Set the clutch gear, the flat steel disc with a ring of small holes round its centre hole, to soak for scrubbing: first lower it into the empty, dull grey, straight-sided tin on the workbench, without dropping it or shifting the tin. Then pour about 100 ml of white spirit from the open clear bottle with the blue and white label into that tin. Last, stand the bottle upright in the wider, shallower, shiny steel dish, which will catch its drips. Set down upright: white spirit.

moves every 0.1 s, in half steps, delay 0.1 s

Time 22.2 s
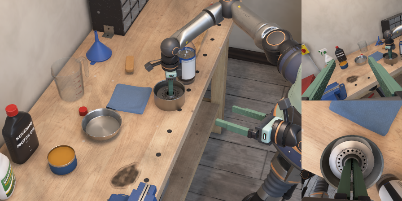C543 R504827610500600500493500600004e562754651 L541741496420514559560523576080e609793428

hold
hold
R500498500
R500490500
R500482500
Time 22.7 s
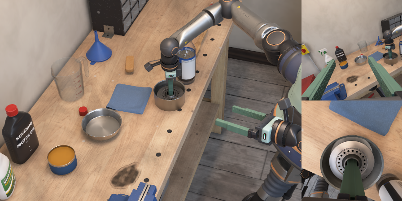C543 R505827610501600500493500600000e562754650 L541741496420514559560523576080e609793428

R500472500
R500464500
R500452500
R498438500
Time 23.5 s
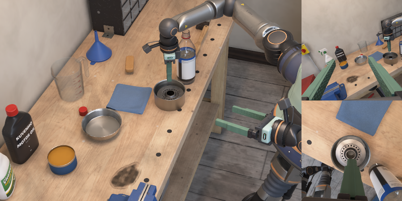C543 R503805611499600499492501600000e563752651 L541741496420514559560523576080e609793428

R437448559490482516540
R434462566490480520540
R442468575489480522540
R454470583489480522540
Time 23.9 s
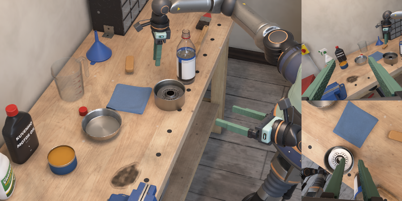C543 R490792623488599490479507598034e563752651 L541741496420514559560523576080e609793428

R472474589489478522537
R486478594489478522500e524500513
R504486598490478520500e528502513
R518492592490478520500e532502513
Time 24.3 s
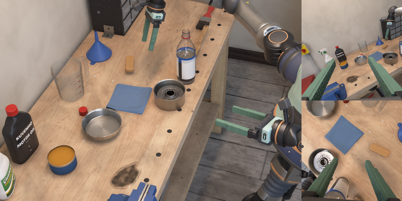C543 R483786642474594478463511592070e567751653 L541741496420514559560523576080e609793428

R534496591489478522500e540500515
R548502581490480520500e542502515
R560508571490480520500
R571512560488478520500
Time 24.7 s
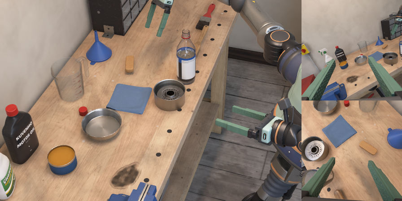C543 R490785662464587465447512584080e575751656 L541741496420514559560523576080e609793428

R581518548488478520500
R583524526488478520500
R584530498487476522500e574534506
R581536470487476522500
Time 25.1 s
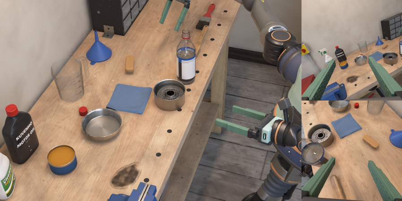C543 R507789672458576451433510573080e588753658 L541741496420514559560523576080e609793428

R571538448488478520500
R564538435488480518500
R556536433490482516500
R543528445492486514500
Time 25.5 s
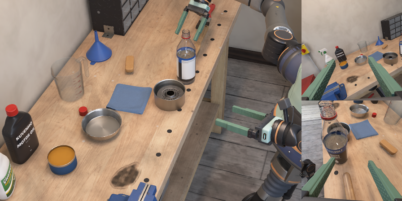C543 R524798661455562436419503559080e611765656 L541741496420514559560523576080e609793428

R531518463494490508500
R519510478496494504500e518520490
hold
R502502498500498500500
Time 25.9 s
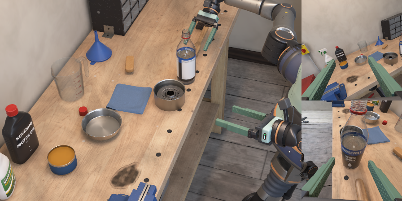C543 R530802654456557431416500554080e616770654 L541741496420514559560523576080e609793428

hold
hold
R492504494
R484508484
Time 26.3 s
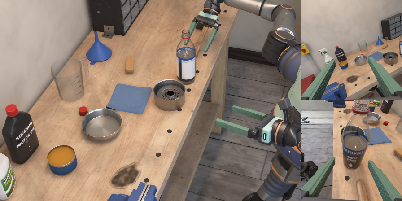C543 R530802654456557431415500553080e615770654 L541741496420514559560523576080e609793428

R475514471
R469522463
R469528459
R473530461
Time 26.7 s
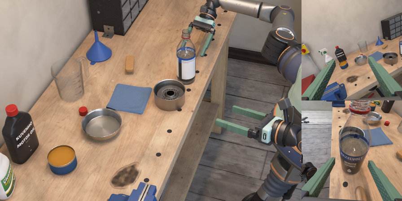C543 R525806647456558431415500553080e614771654 L541741496420514559560523576080e609793428

R475530461
R477530463
R483524472
R488516480
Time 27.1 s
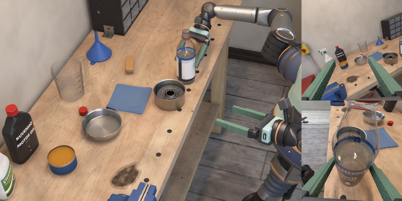C543 R520812640456558431416500553080e612773654 L541741496420514559560523576080e609793428

R494508490
hold
R500500500
R500500500500500502497
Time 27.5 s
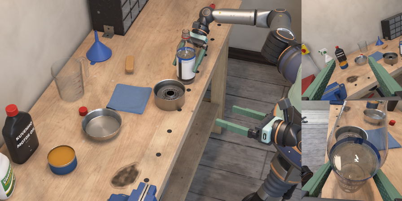C543 R518814637456558431416500554080e612774654 L541741496420514559560523576080e609793428

hold
R500500500500500500497
hold
R502500500500500500497
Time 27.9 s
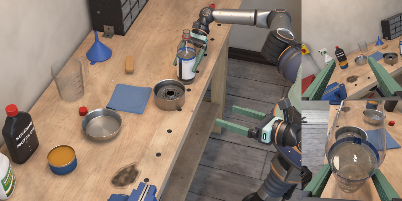C543 R518814637456557431416500554074e612774654 L541741496420514559560523576080e609793428

hold
hold
R500500500500500498497
hold
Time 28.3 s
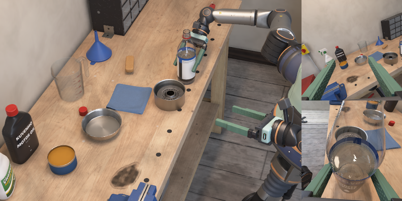C543 R518814637456557431416500554072e612774654 L541741496420514559560523576080e609793428

R500500500500500500500
R500500500500500500497
R500498500
R500488500
